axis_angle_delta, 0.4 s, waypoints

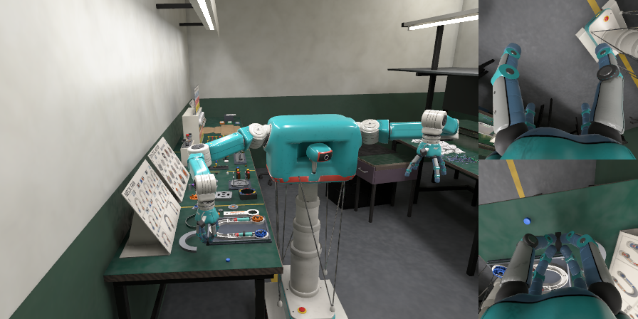R 507 -497 889, 1 0 -100, -80 -60 -1, 14, tips 0 -13 123, 13 0 123, 0 14 123, -13 0 123. L 394 360 1071, 0 0 -100, 0 -100 0, 126, tips 0 73 123, 73 0 123, 0 -73 123, -73 0 123. Base. Camera 1563 -414 1516, -95 3 -30, 4 100 -2

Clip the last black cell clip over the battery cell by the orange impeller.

right position: -10.3 12.7 1.1; rotation: -0.04 0.06 1.00 8.1; gripper: 0.0; thumb: 0.0 0.6 -0.3; index: -1.0 0.0 -0.4; middle: 0.0 -0.8 -0.4; ring: 0.8 0.0 -0.4
left position: 0.0 0.0 0.0; thumb: 0.0 0.0 0.0
base: 0.0 0.0 0.0
